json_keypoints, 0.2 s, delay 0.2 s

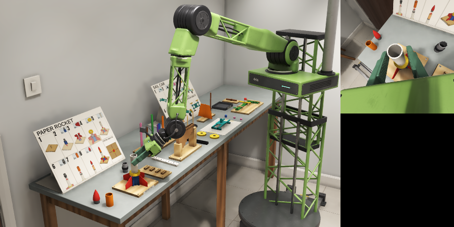R 1001 -10 124, 73 -33 -60, -41 -91 0, 45. Base. Camera 1743 1394 874, -53 -78 -32, -82 57 -3
{"arm": {"points": [912.7, 30.1, 195.9, 1014.0, 20.0, 124.4, 987.1, -39.4, 124.4]}, "base": [0.0, 0.0, 0.000]}

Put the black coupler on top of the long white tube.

{"arm": {"points": [891.3, 34.8, 253.2, 992.6, 24.8, 181.0, 963.4, -36.7, 180.8]}, "base": [0.1, 0.0, 0.000]}
